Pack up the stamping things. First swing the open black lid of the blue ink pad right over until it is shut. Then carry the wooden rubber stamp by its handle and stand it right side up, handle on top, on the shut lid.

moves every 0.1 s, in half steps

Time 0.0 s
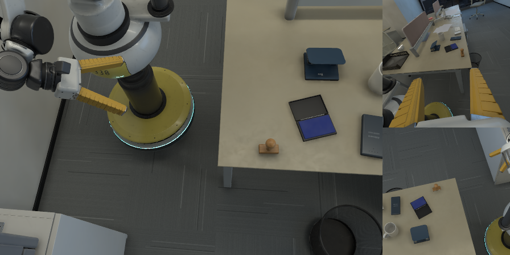C567 R437682358580558515511510401111e401576424

hold
R510506490500500503500
R530516475501498506500
R552526460502498507500
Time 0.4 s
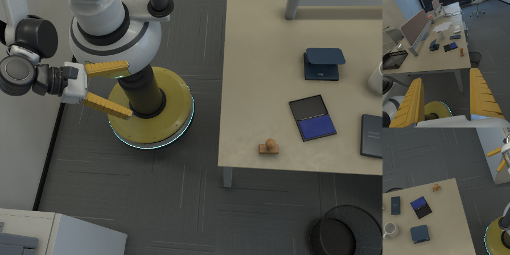C567 R442685354578560516512511401111e401577421

R569536450501498508500
R582540447500498510500
R588540452500498510489
R591540459498500509500
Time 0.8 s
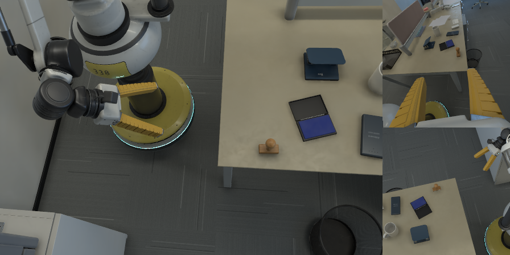C567 R460694343573566519513513402100e406581408

R593540466497500508489
R597538474497500508500
R601540478497500508489
R599538484496500505500
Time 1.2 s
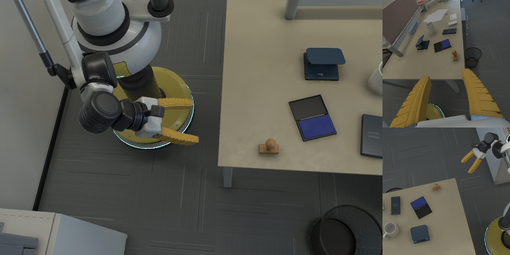C567 R481702338569570518513512402080e415586398

R599538491495498503489
R602538496495498503500
R602538503495500503488
R602538509494500501500
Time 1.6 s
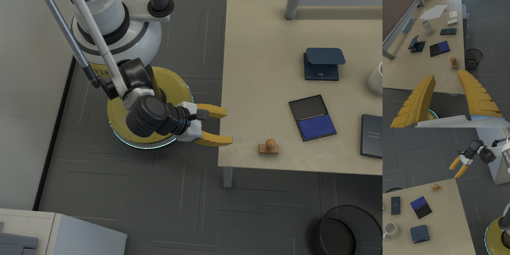C567 R504711337567573517515510402059e427591392

R600536515496500499488
R599536519496498499500
R600536525494498501486
R599538529
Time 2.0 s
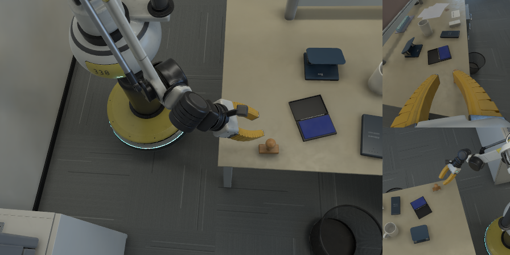C567 R526719342566574516516507402036e439598390

R595536534496498499485
R592536539
R592536544497498498489
R590538548495498496500
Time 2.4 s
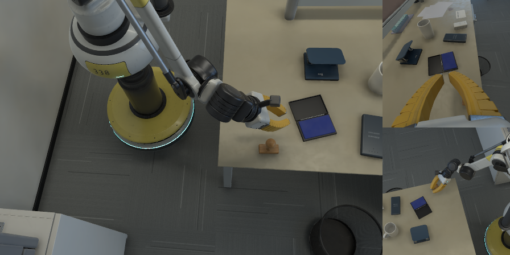C567 R546727351566573515518504402014e452605391

R588540554495498496500
R584540555498498496500
R581542559498498496500
R572546557498498496500
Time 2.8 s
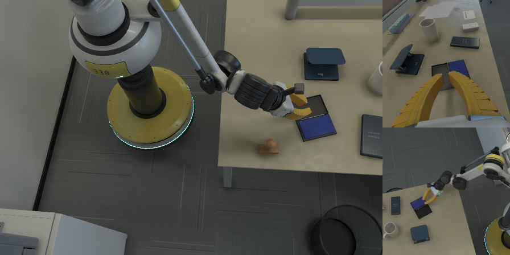C567 R565737363568572515520501402014e464614394

R563548552498498496500
R543544536498498496500
R525538520
R511526509
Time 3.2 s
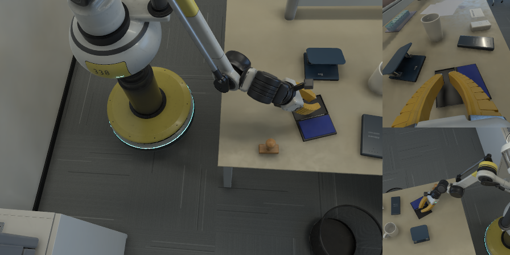C567 R573746370569571515521500402014e473623396

R505512504
R502504501
hold
R500500500
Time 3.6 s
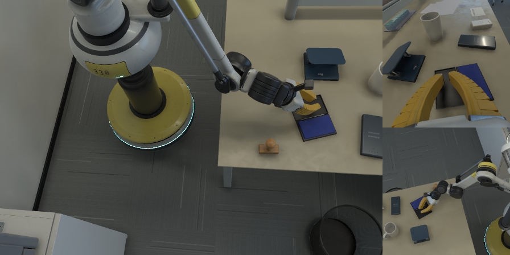C567 R573747370569571515521500402014e474625396

hold
hold
R500504500
R500508503
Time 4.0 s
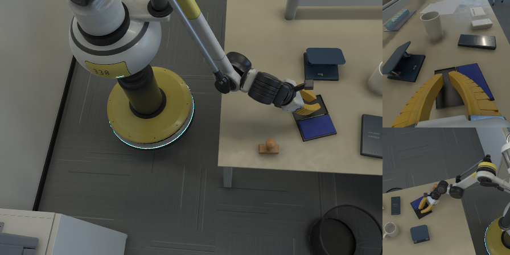C567 R573747370569571515521500402014e474625396

R500510503
R499510502
R499512502
R499512502
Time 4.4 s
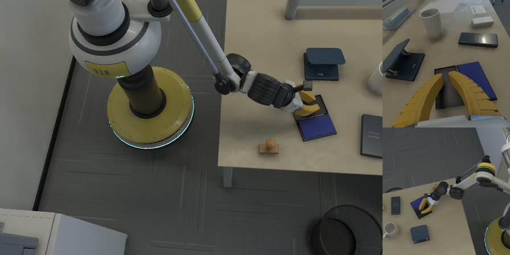C567 R573750371569571515521500402014e475626395

R500512503
R499510502
R500510500
R500510500
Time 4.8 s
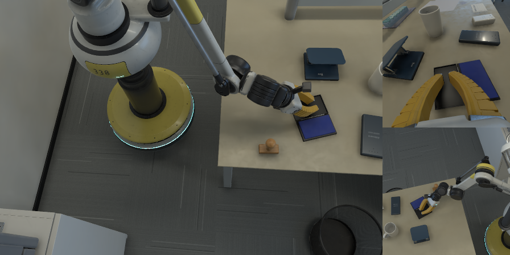C567 R573752371569571515521500402014e475628395

R500510500
R500510500
R500508500
R500506500
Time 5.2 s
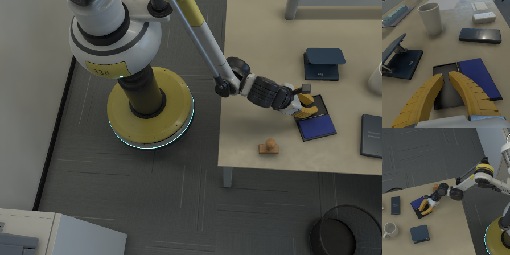C567 R573754371569571515521500402014e476630395

R500506500
R500508500
R500500500
hold
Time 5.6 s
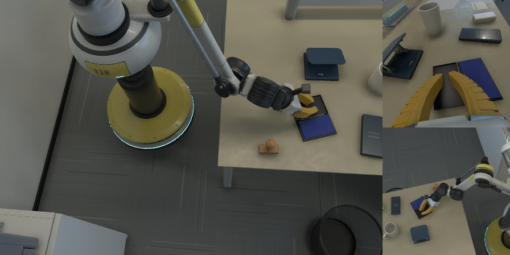C567 R573754371569571515521500402014e476630395

hold
hold
hold
hold
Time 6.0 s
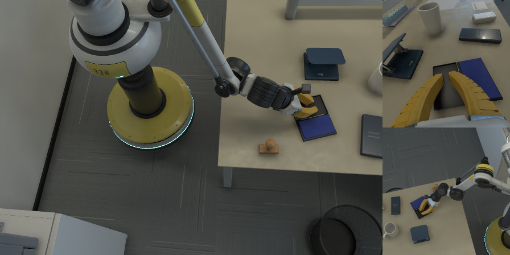C567 R573754371569571515521500402014e476630395

R500500500500500500522
hold
hold
hold
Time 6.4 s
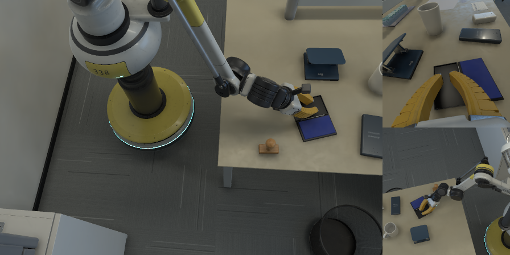C567 R573754371569571515521500402027e476630395

R500500500
hold
R500500500504500501500
R500496500510500503500
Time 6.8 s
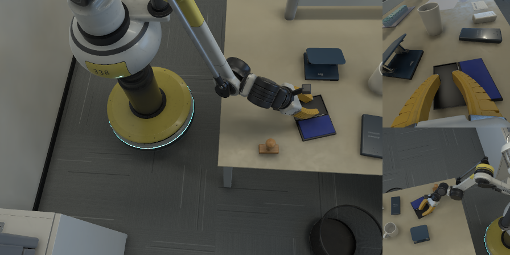C567 R573754371569571516521502402033e476630394

R501494498519500505500
R502492497529500505500
R501490496535500507500
R501490496537500508500
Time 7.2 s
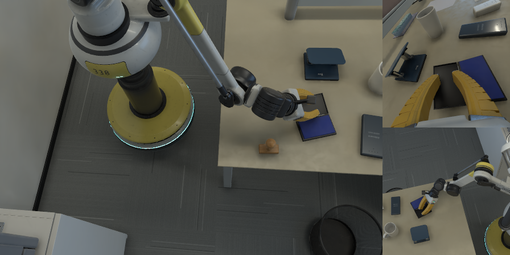C567 R573752371565569532520525405033e475632391

R502490494535500507500
R501490493536500506500
R501490493538500507500
R501492493537500508500
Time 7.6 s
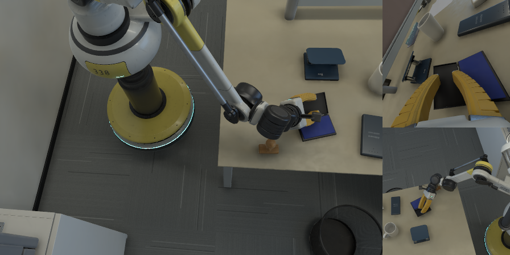C567 R574749369562561549518550415033e474639385

R503492492537500508500
R502492491533500506500
R502496494525500504490
R500498497513500503490
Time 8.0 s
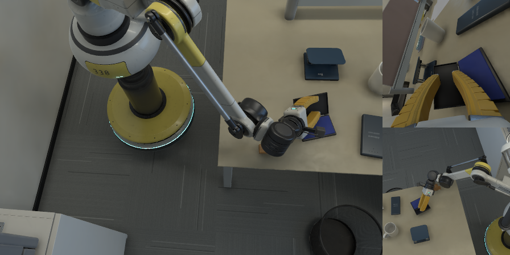C567 R574748368559553561515567427033e474648381

R500500500504500501490
R500502500
R500502500500500500494
hold
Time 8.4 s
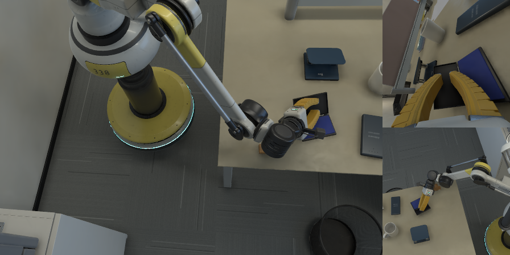C567 R574748368559552562515568429019e474649381

hold
hold
hold
hold
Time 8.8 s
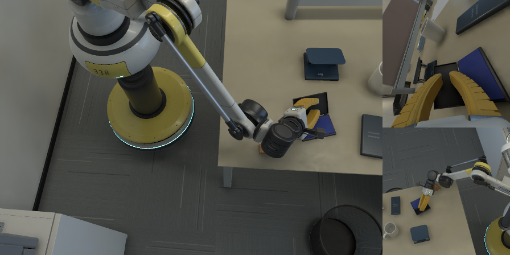C567 R574748368559552562515568429018e474649381

R502490494497500498500
R503482490492500497500
R503478490481498495500
R502476494469498494503
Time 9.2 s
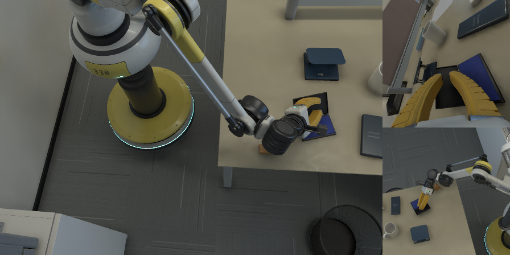C567 R574744366560556557518560422019e473645381

R499474502465498493500
R497476508463496492508
R499480512463496492500
R499482517463498492506
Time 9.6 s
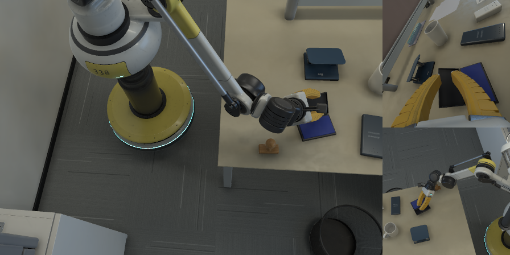C567 R574740367562565544523539411027e471630388

R497484520463498492500
R496490522462496490500
R497494523462496490500
R497498523466498491500
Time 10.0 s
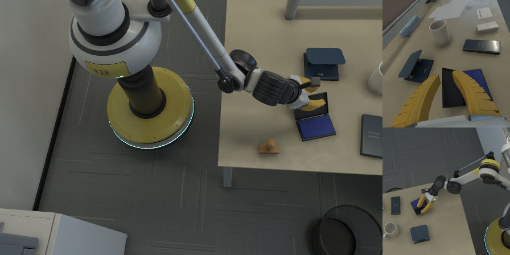C567 R573737373567571524527507404034e470620396

R496502522468498492500
R496508518472498493500
R500522510482498496500
R500536500
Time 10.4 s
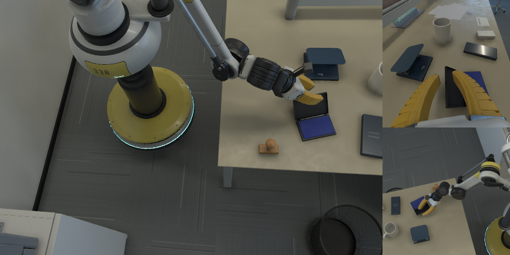C567 R573741376569571513528489405034e472617400

R499538494
R499532494
R501520496
R502510497
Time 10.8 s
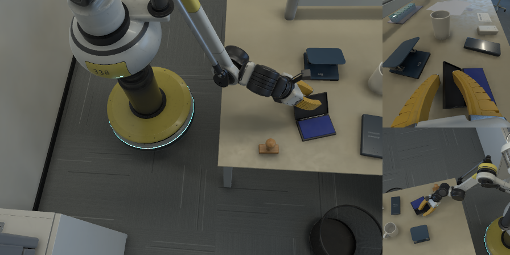C567 R573746375569571513528490405034e474623398

hold
hold
R500500500500500500465
hold
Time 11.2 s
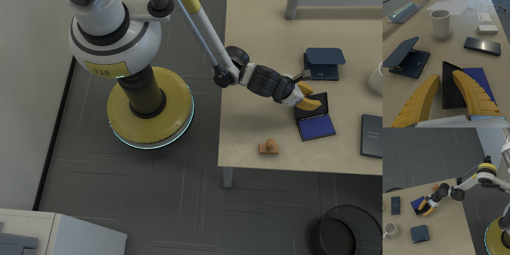C567 R573747374569571513528490405034e474623398

hold
hold
hold
hold
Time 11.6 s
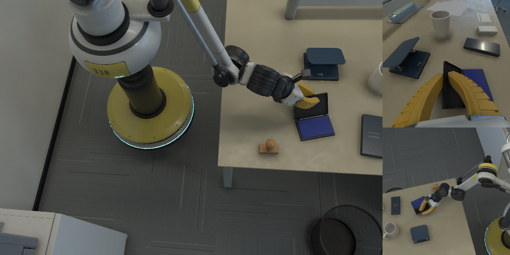C567 R573746374569571512528489405010e474623398

R500504500
R500498497
R501492493
R502490491
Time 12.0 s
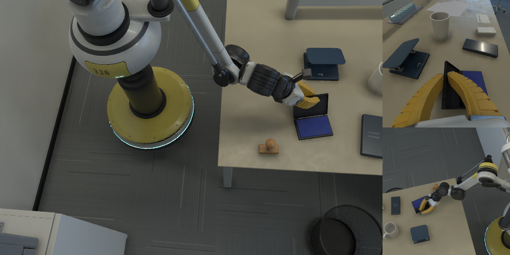C567 R573744373569571512529488405006e473622398

R503490490
R503490490
R503490487504502501500
R502488484516500502500
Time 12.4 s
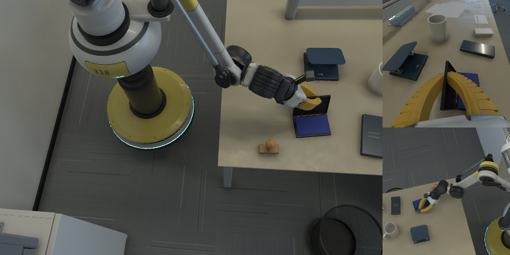C567 R573742371569571514528492404002e472621398

R502488484529500505500
R505490481536500506500
R505492481538500507500
R503494480538500507500
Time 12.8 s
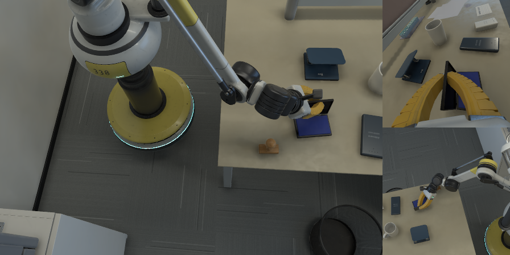C567 R574740367565568533527519406002e471625391

R503496480536500506500
R503496480536500506500
R505496481536500506532
R501498488520500503500
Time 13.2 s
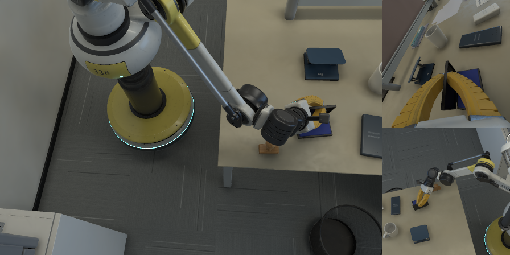C567 R575739362562560550526544414002e471635384

R500500497
hold
R501502498500500500500
hold
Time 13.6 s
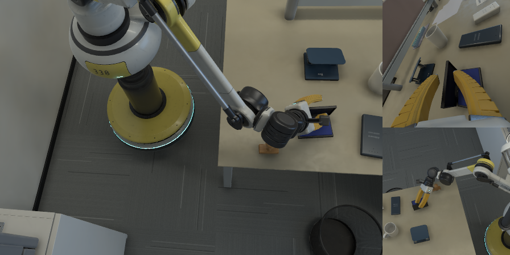C567 R575739362562560550526545415038e471636383

R500500500
hold
hold
R505494484487510500500
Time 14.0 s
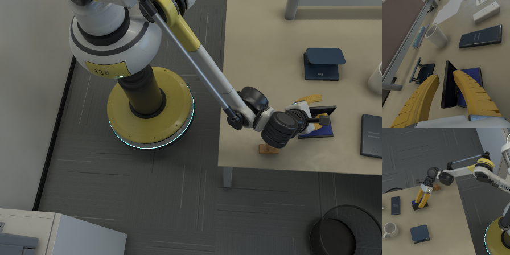C567 R575739362563561549525544414038e471637383

R509488469474518497500
R503490470468522498500
R499496472467522500500
R498500473467522500500
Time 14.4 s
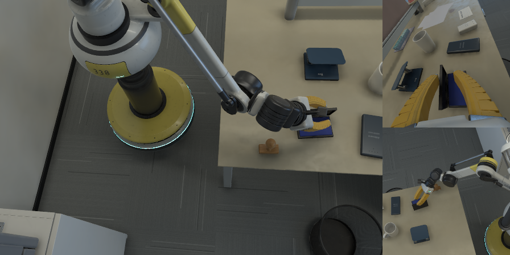C567 R576738355569568524511522403038e469627388

R495504473470522499500
R497512472478516498500
R499518472488508499500
R501522473
